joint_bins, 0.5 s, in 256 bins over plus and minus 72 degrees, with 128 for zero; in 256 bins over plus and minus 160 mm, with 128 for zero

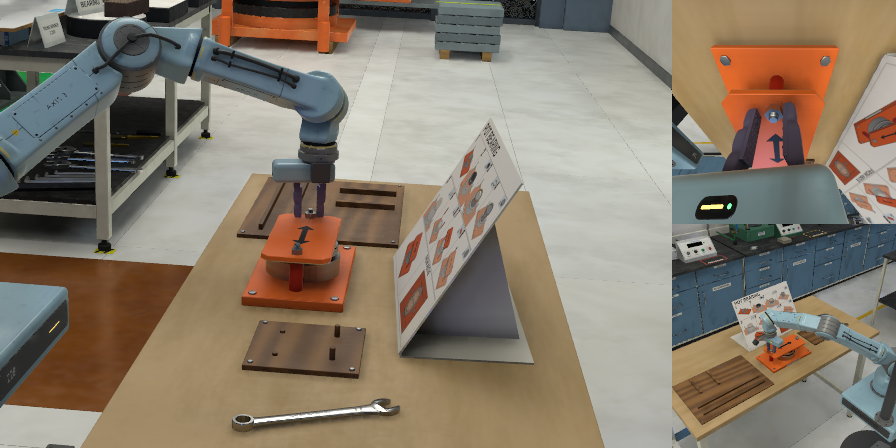R joints -59 56 -49 69 16 85 63, 575 370 85, 1 -1 -100, 97 24 1, 27. Torso joints 459. Base. Camera 770 -1450 641, -8 95 -30, 99 10 4

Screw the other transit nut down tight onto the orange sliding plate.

137 119 156 130 108 116 40 95 128 128 128 128
